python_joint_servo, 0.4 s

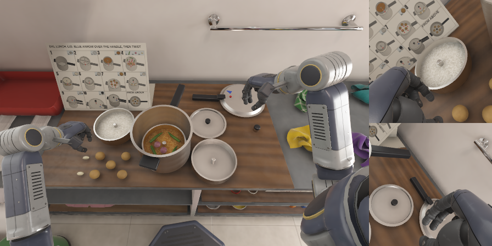R joints 62 44 -48 114 48 -99 0, 457 -284 255, 0 0 -100, 97 26 0, 15, tips 15 31 125, 24 62 125, 6 62 126, -10 41 66, -21 39 60. L joints 68 22 -54 104 32 -83 -19, 468 292 121, -2 0 -100, -97 25 2, 15, tips 15 -26 125, 15 -68 126, 6 -44 74, -10 -40 66, -21 -39 59. Torso joints 642. Base. Head -9 54. Camera 105 -11 693, 57 -9 -82, -15 -99 0
right.servo_j([1.080, 0.771, -0.835, 1.988, 0.833, -1.726, 0.001])
right.gripper.move(0.015)
right.move_thumb(0.015, 0.031, 0.125)
right.move_index(0.024, 0.062, 0.125)
right.move_middle(0.006, 0.062, 0.126)
right.move_ring(-0.010, 0.041, 0.066)
right.move_little(-0.021, 0.039, 0.060)
left.servo_j([1.181, 0.392, -0.944, 1.819, 0.566, -1.441, -0.328])
left.gripper.move(0.015)
left.move_thumb(0.015, -0.026, 0.125)
left.move_index(0.015, -0.068, 0.126)
left.move_middle(0.006, -0.044, 0.074)
left.move_ring(-0.010, -0.040, 0.066)
left.move_little(-0.021, -0.039, 0.059)
torso.move(0.642)
base.move(0.000, 0.000, 0.000)
head.move(-0.148, 0.951)

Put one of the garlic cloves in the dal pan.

right.move_middle(0.006, 0.061, 0.126)
right.move_ring(-0.010, 0.041, 0.065)
right.move_little(-0.022, 0.039, 0.059)
left.servo_j([1.286, 0.317, -0.900, 1.722, 0.576, -1.315, -0.484])
left.move_thumb(0.015, -0.025, 0.125)
left.move_index(0.015, -0.069, 0.126)
left.move_little(-0.021, -0.040, 0.059)
head.move(-0.146, 0.951)
